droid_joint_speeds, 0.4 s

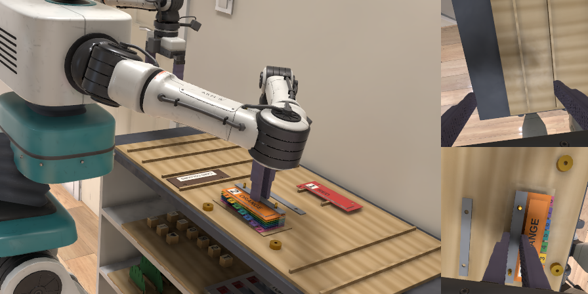R joints 73 60 -74 115 83 -94 -37, 408 -271 856, 0 0 -100, -100 0 0, 17. L joints 101 45 -90 113 -80 94 -112, 410 179 953, 0 0 -100, 0 -100 0, 128. Torso joints 317. Base. Camera -401 -1131 1399, 58 73 -35, 80 -58 11

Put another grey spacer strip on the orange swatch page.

[0.00, 0.00, 0.00, 0.00, 0.00, 0.00, 0.00, 0.73, 0.00, 0.00, 0.00, 0.00, 0.00, 0.00, 0.00, 0.00, 0.000, 0.000, 0.000, 0.000]
